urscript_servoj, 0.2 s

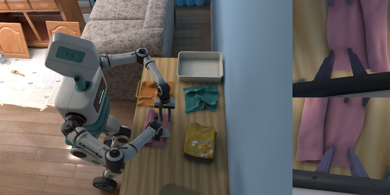R joints 95 32 -111 94 -80 60 -32, 481 -91 20, 1 23 -97, 100 0 1, 40. L joints 81 27 -90 86 -91 74 -33, 499 61 20, 0 -23 -97, -100 1 0, 40. Torso joints 301. Base. Camera 666 -845 1493, -17 58 -79, 98 14 -11
servoj([1.6650, 0.5561, -1.9324, 1.6444, -1.3920, 1.0547, -0.5559]) # right
rq_move(175) # right
servoj([1.4110, 0.4794, -1.5746, 1.5070, -1.5808, 1.2892, -0.5673]) # left
rq_move(175) # left
set_torso([0.301])
set_base([0.000, 0.000, 0.0000])

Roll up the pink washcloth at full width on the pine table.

servoj([1.6576, 0.5542, -1.9348, 1.6410, -1.3970, 1.0486, -0.5565]) # right
rq_move(174) # right
servoj([1.4055, 0.4773, -1.5776, 1.5028, -1.5850, 1.2841, -0.5687]) # left
